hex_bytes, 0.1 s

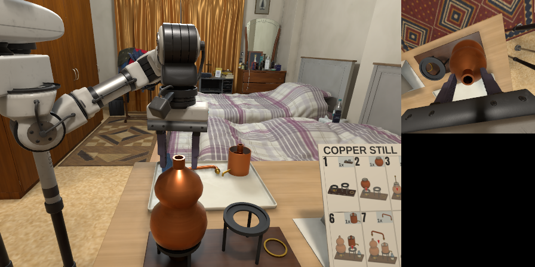R -38 219 427, 0 100 0, -100 0 3, 52. Base. Camera 477, 1 34 94, 100 -3 0

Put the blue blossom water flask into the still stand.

7F380778080080080086A800800800
